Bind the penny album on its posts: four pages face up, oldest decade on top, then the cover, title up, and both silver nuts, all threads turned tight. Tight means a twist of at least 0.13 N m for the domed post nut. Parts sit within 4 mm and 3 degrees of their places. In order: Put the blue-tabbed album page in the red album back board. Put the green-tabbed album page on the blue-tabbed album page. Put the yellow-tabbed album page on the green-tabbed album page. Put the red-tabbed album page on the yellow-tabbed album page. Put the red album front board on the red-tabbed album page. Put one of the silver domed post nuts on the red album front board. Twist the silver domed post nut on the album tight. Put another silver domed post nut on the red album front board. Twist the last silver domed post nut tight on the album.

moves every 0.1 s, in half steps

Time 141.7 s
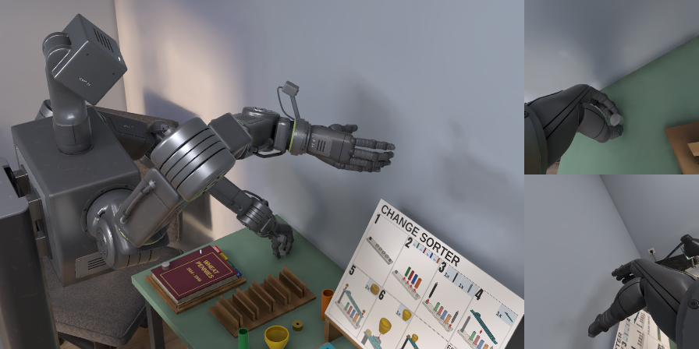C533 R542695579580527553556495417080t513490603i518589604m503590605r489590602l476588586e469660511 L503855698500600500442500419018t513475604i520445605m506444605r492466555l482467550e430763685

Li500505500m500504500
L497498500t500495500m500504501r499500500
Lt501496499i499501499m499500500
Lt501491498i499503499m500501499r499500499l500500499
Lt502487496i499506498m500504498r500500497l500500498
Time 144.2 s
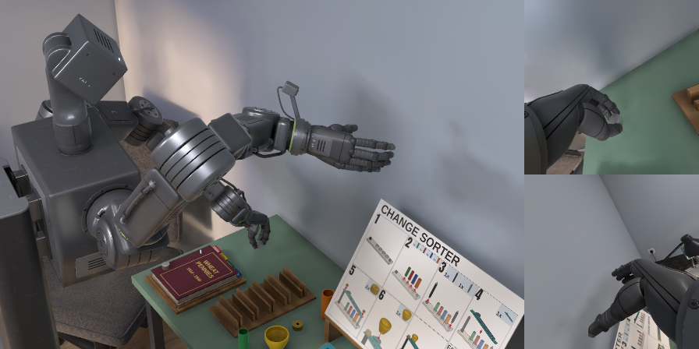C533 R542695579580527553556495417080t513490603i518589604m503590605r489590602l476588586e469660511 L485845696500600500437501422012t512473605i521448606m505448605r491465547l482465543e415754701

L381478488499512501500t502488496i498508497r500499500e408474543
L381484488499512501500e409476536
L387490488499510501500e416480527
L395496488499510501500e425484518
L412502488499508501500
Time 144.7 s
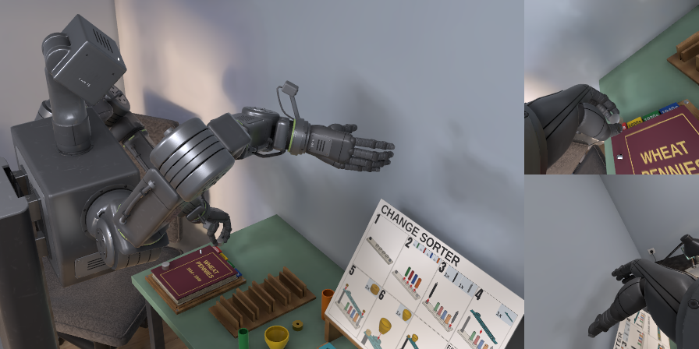C533 R541695579580527553556495417080t513490603i518589604m503590605r489590602l476588586e469661511 L460841693500600500431500428012t512473604i520448605m505449604r491464547l482465543e395749708

L431506490500506500500
L455508494
L473508496500502500500
L487504499
hold
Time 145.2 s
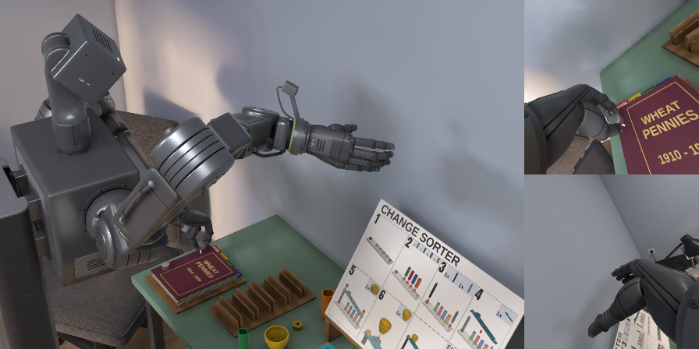C533 R541695579580527553556495417080t513490603i518589604m503590605r489590602l476588586e469660511 L451843692500600500429500430012t512473604i520448605m505449604r491464547l482465543e388749709

hold
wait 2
L499500499
L497500497
L497502497
L499502496501500501500
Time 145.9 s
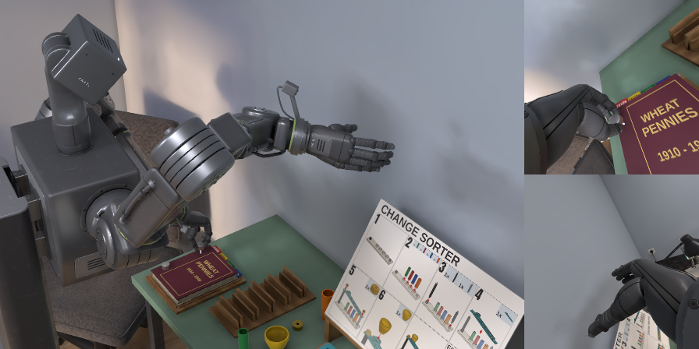C533 R541695579580527553556495417080t513490603i518589604m503590605r489590602l476588586e469660511 L450843692500600500429500430012t512473604i520448605m505449604r491464547l482465543e388749709

L499504496
L499506496
L499508499
L499508499t501488496m501503499
L497508500
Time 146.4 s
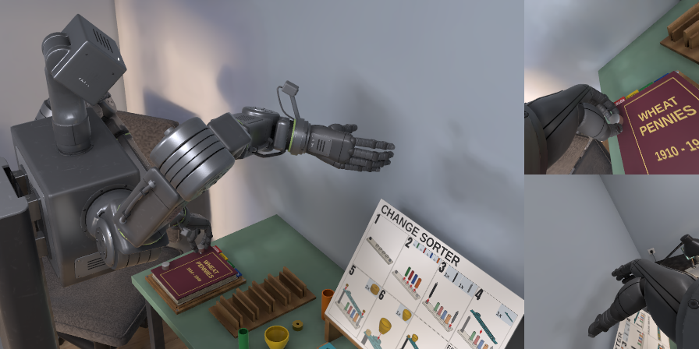C533 R541695579580527553556495417080t513490603i518589604m503590605r489590602l476588586e469660511 L450845692500600500429500430012t512473604i520448605m505449604r491464547l482465543e389750708

L499508499
L499508499t501490497m500503499
L499506499t501492498i499507498m500502499
L499504499
hold
Lt502491497m500503499
Lt502489497i499508498m500504499
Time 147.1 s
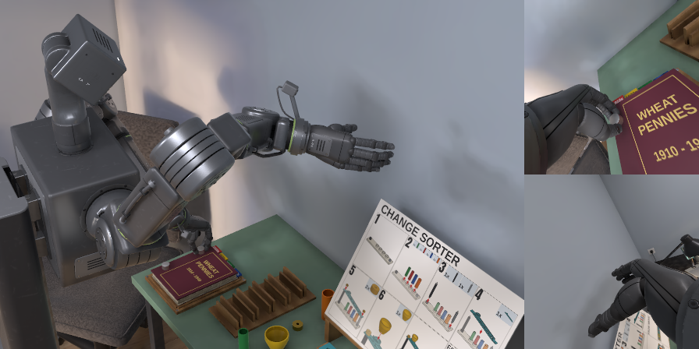C533 R541695579580527553556495417080t513490603i518589604m503590605r489590602l476588586e469660511 L450846692500600500429500430012t512473604i520448606m506448605r491464547l482465543e389751708

Lt502488497
hold
L499500499500514500500t503484494i498511496m499506497
L499502499500540500500e493482507
L499502499500570500500t503484495
L499500499500598500500t503484494m500506498
L500500497500616500500
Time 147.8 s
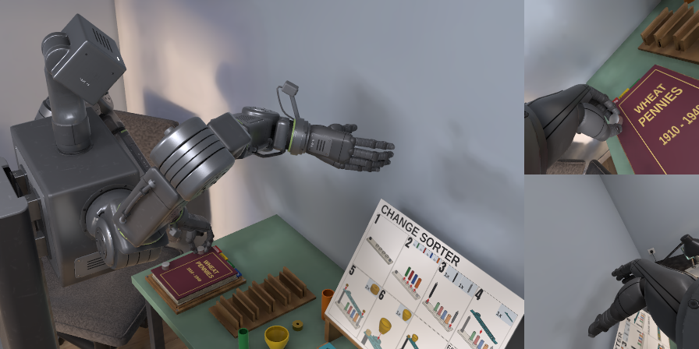C533 R541695579580527553556495417080t513490603i518589604m503590605r489590602l476588586e469660511 L450847692500600501409500459011t511473604i520449605m505449604r491464547l482465543e386747710

L499500496500624500500t504482494
L497500497499626501500
L497500497499626501500
L497500497499626501500e535502499
L496500496500626500500
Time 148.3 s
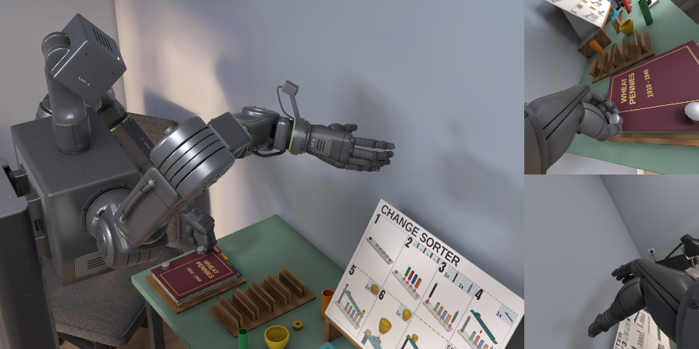C533 R542695580580527553556495417080t513490603i518589604m503590605r489590602l476588586e469660511 L450847692500600500414500551011t511473604i520449605m505449604r491464547l482465543e389742711

L496500496500626500500
L496500496499626501500
L496500496500626503500
L496500496501626501500
L496500496501626501500
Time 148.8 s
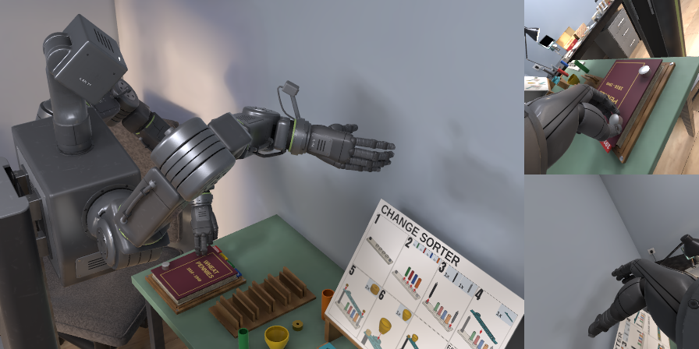C533 R542695580580527553556495417080t513490603i518589604m503590605r489590602l476588586e469660511 L450847692500600500492500600012t511473604i520449605m505449605r491464547l482465543e404747708

L496500496501626501500
L496500496500626503500
L496500496500626503500t506482494m500505498e584502459
L496500496501626501500
L494500497501626501500t506482494i498508497m500503499
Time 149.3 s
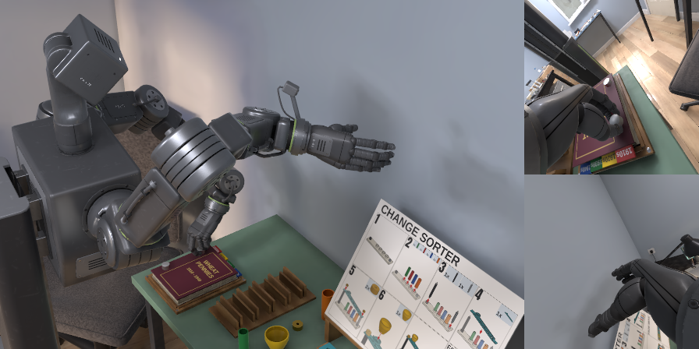C533 R542695579580527553556495417080t513490603i518589604m503590605r489590602l476588586e469660510 L450847692500600500577500563012t512474605i520450605m505450604r491464547l482465543e422748700

L496500499500616500500
L496500499500600500500t503483494m500501499
Lt501491498i499504499m500501500
L496500499501502501500t499500500i501501500m500500499
L497502500501446501500t499501500i501500500m500499500
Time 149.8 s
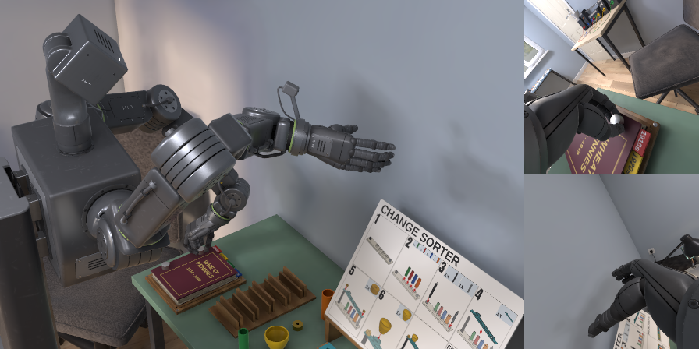C533 R542695579580527553556495417080t513490603i518589604m503590605r489590602l476588586e469660511 L450846692500600500600500509013t514475605i520449605m505450604r491464547l482465543e428745697

L497502500500404500500t499501500i500499500m500498500e470516513
L499500499499382499500t500501500i500497500m500497501
L499500499499372499500t501501500i500496500m500497500
L499500499499370499500t501503499i500495500m500495500r500502502l500502502
L499500501500370500500t500502499m500495500r500502503l500501502
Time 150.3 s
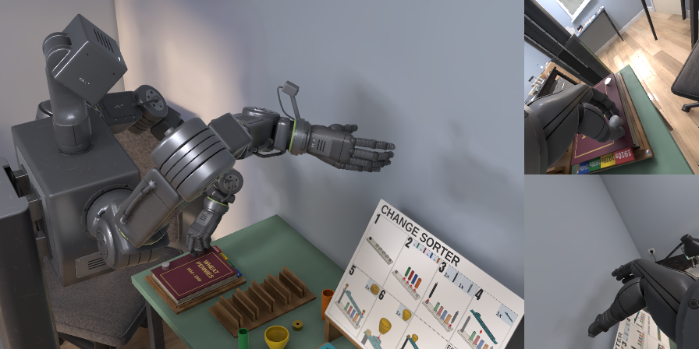C533 R542695579580527553556495417080t513490603i518589604m503590605r489590602l476588586e469660511 L450847692500600501560500580021t513479605i520445605m505447604r491464548l482465543e418748702

L499498501500370500500m500496501r500502506l501502505
L500498500500368497500l500500503
L500498500500368497500t500496500i500501500m500500501r500500505l501501505e409484531
L500498500500368497500t501490498i499504499m500503499r500500502l500500502
L500498500499378499500t501485497i499507499m500506498r500499498l501500499
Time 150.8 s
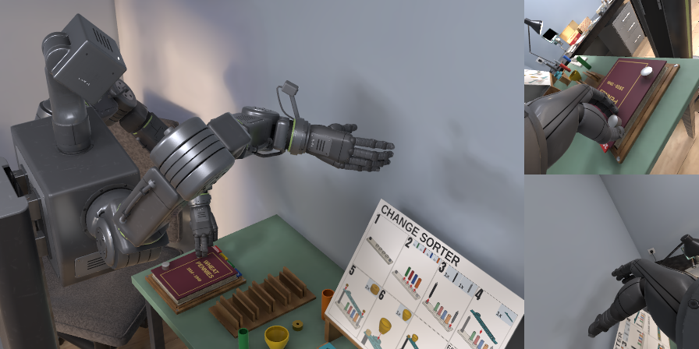C533 R541695579580527553556495417080t513490603i518589604m503590605r489590602l476588586e469660511 L450847692499600501476499597023t513479604i520443605m505443605r492466554l482467549e399746709

L500498500499396499500t501483495i499508498m500508497r500500497
hold
L501496499499496499500t501486495i500506498m499507497r500500498l500500498
L501496499500554500500m499508497r500500498
L500498497500596500500i499506498r500500498l500500498
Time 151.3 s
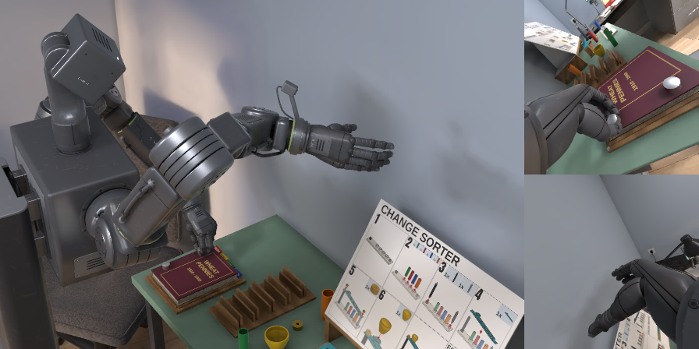C533 R541695579580527553556495417080t513490603i518589604m503590605r489590602l476588586e469660511 L450847692500600500439500579011t513471603i520449604m505446604r492466551l482467546e393745710

L500498497500618500500r500500498
L500496497500626500500r500499498l500499498
L500496497500628500500
L499498496500628500500
L499498496501630501500e594504461
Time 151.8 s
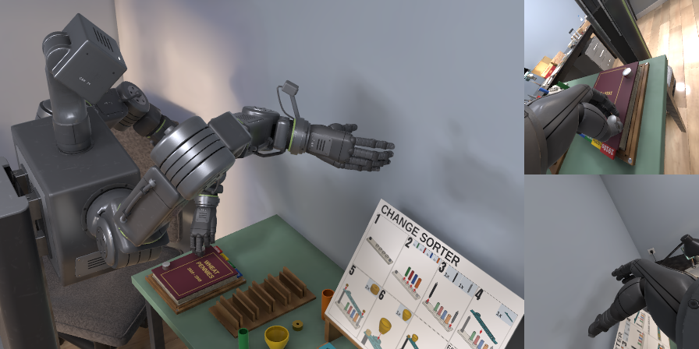C533 R541695580580527553556495417080t513490603i518589604m503590605r489590602l476588586e469660511 L450847692501600500527500596010t515472603i519451604m505448604r492465548l482466544e411748705

L500498494501630501500t499486495i500502500m500506498r500499499l500499499
L500496494501630501500
L497498494501630501500t497485495
L497498494501620501500
L497498494501604501500t495485495m500504499
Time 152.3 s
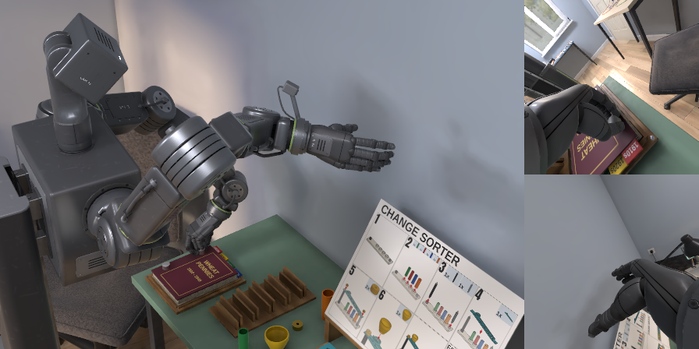C533 R542695580580527553556495417080t513490603i518589604m503590605r489590602l476588586e469660511 L450847692500600500595500532010t517472604i520451604m505449604r492464547l482465543e426747698

Lt497493498i500501500m500502500
L496498493500502500500t500501500i500501500m500501500
L496498493500444500500t500501500i500499500m500499500
L496498496500404500500t499502500i500499500
L497498497500384500500t499501500i500498500m500497500e459514521
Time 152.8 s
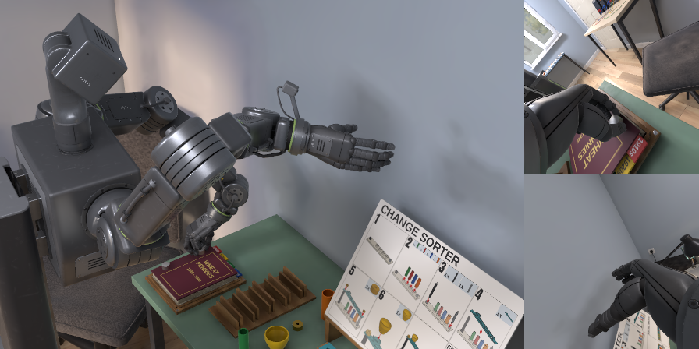C533 R541695579580527553556495417080t513490603i518589604m503590605r489590602l476588586e469660510 L450847692500600501594500535014t518476604i520450605m505448604r492464547l482465543e425747698

L497498500500374500500t499501500i500498500m500497500
L497500500500370500500t500500499
L499498501499370499500t500499499
L499498501499370499500
L499498501500370497500
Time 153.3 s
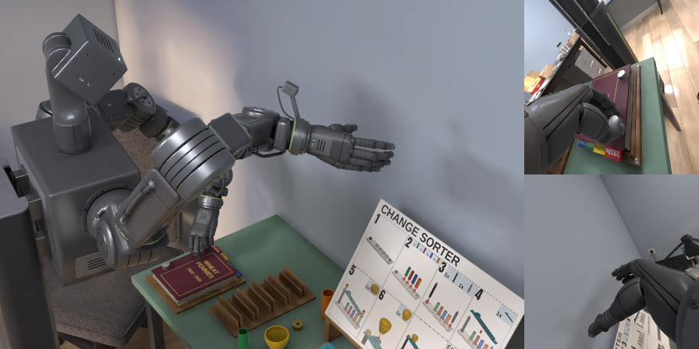C533 R541695579580527553556495417080t513490603i518589604m503590605r489590602l476588586e469660510 L450847692499600501525500597018t517477604i520448605m505445604r492464547l482465543e411748705

L499498501500370500500t496499500i500498500m501499500r500502508l501503507e411484529
L500498500499370499500t496495499i499500500m501501500r500502507l501502506
L499498499499380499500t496498501i500503501m501503501r500501507l500502506
L497498500500396497500t498498501i500503501m500503501l500500503
L497496500501440499500t499504501m500504501
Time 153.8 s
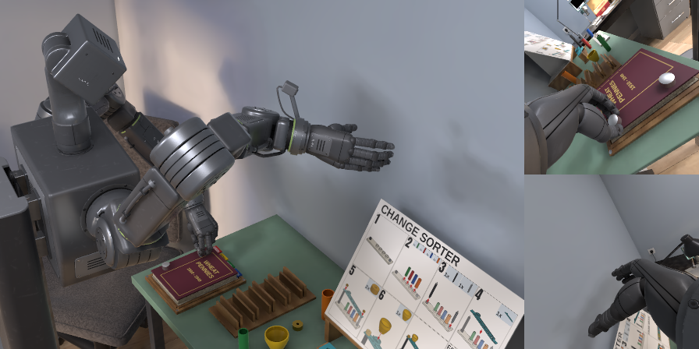C533 R541695579580527553556495417080t513490603i518589604m503590605r489590602l476588586e469660511 L450847692499600500437500578015t513475604i520448606m506446605r492466555l482467549e393745710

L497498500501498499500t500496499i500501499m499502499
L499498499500556500500t501489497i499504498m499505497r500500498l500500498
L499500499500596500500t502483495i499507497m499508496l501500498
L499498499500616500500r500500497
L500498497500626500500t500485495i499508498m500508497l501500498
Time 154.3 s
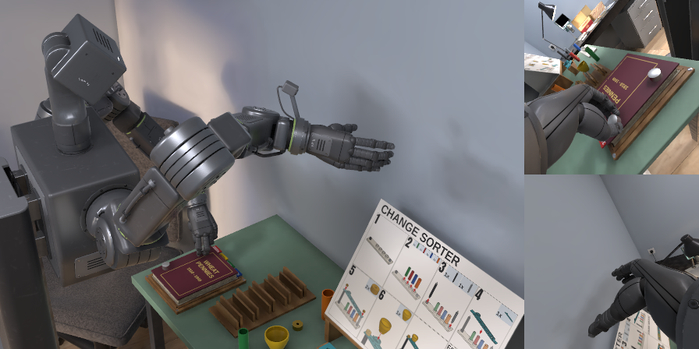C533 R541695580580527553556495417080t513490603i518589604m503590605r489590602l476588586e469660511 L450847692500600500469500595011t514472604i520450605m504447605r492466554l483467548e398746709

L500498497500628500500r500500498
L500498497501630501500r500500498l500500498
L500498497501630501500r500500498l500500498e596504461
L501498496501630501500
L500498494500628503500t498484494i499504498r500500498l500500498
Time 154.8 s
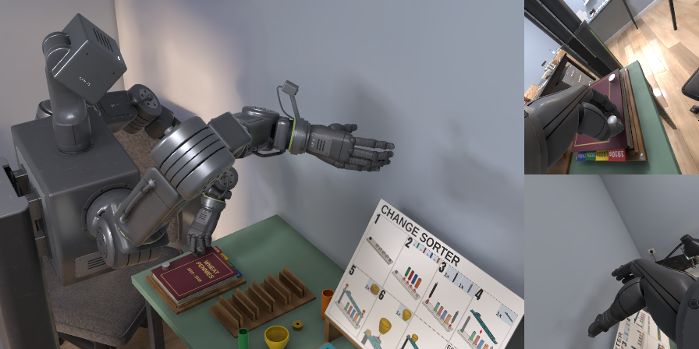C533 R541695580580527553556495417080t513490603i518589604m503590605r489590602l476588586e469660511 L450847692501600500562499578009t515473604i520453604m504449604r492466551l483467546e418748702

L500498494501628501500
L500498494501620501500
L497498494500604500500t495484494i499503499m501505498r500499498l500499499
L497498494500572500500t497492497i499502499m500503499r500500499
L496498493500534500500t500501500i500501500m500501500r500500501l500500501
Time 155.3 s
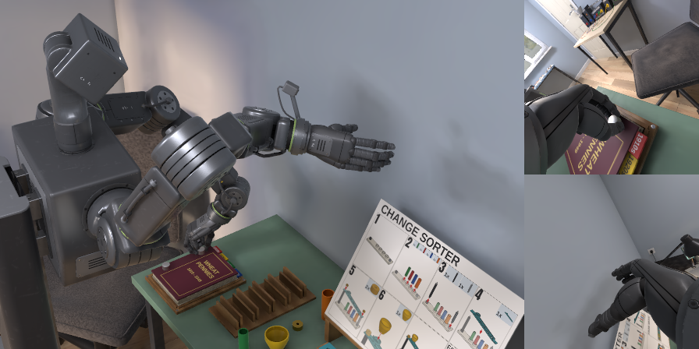C533 R542695579580527553556495417080t513490603i518589604m503590605r489590602l476588586e469660511 L450847692500600500600500507010t516473604i520452604m505449604r492466548l482466544e428746697

L496498493501506501500t500501500i500499500m499499500l500501501
Lt499501500i500499500m500498500r500500501
Lt498501500i500498500m500497500
Lt498501500i500498500m500497500
Lt498502500i500497500m500497500
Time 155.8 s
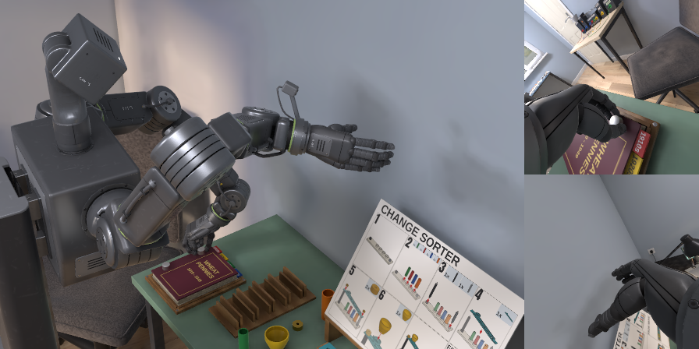C533 R541695579580527553556495417080t513490603i518589604m503590605r489590602l476588586e469660511 L450847692499600501600501504016t518477604i520450605m505447605r492466550l482467545e429746697

hold
Lt498501499
L500500500500492500500
L501500501500476500500
L501500501500468500500
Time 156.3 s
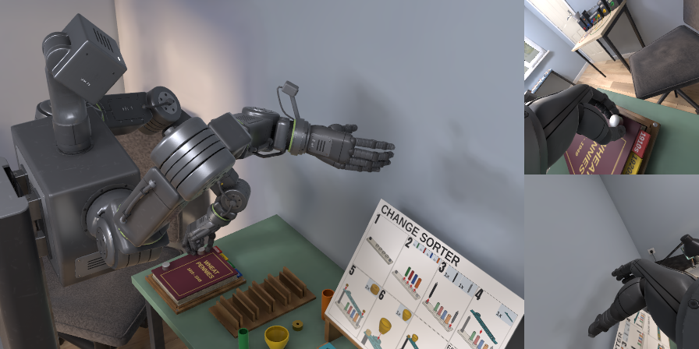C533 R541695579580527553556495417080t513490603i518589604m503590605r489590602l476588586e469660511 L450847692499600501600501509020t515479604i520447605m504444605r492466550l482467545e428746697

L500500500499472499500i500498500m500499500r500500502l500500501
L499500501499460499500t499500500i500497500
L499500501501426499500t498500501i500496501m501498501l500499503
L497500500501394499500r500500502e463510520
L497500500500378500500l500500503
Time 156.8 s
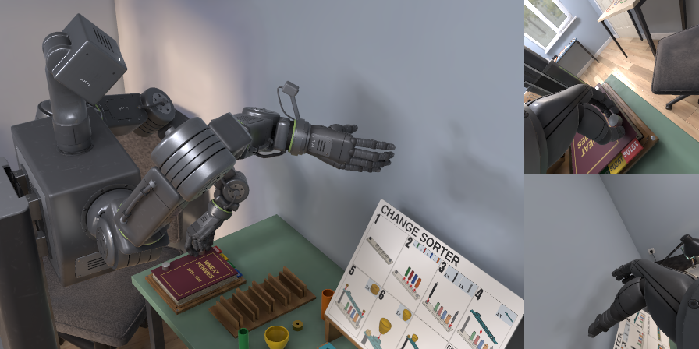C533 R542695579580527553556495417080t513490603i518589604m503590605r489590602l476588586e469660511 L451847692500600501590500544023t514479604i520444605m505443605r492466552l482467547e424748699

L497500500499374499500i500499500l500500501
L499500501499372499500r499500502
L499500501500370500500l501500501
L499500501500370500500
L499500501499372499500t500496500i500502500m500502500r500500501
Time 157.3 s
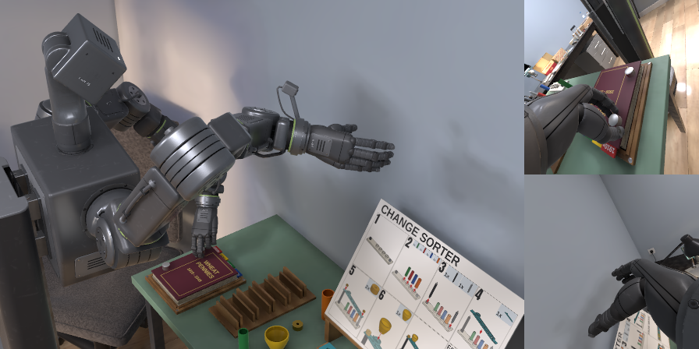C533 R541695579580527553556495417080t513490603i518589604m503590605r489590602l476588586e469660511 L451847692499600501505499600023t513479605i520443605m506442605r491466554l482467549e407748706

L499500501500372497500t501489498i499505499m500505499r500500499l500500499
L497500500500380497500t501486496i499507498m499507498r500500497l500500498
L499498499500396500500t501484495i499508498m499508497
L499498499499440499500t501486495i499508498m499507497l501500498
L500498497499500499500m500506498r500500498l501500498
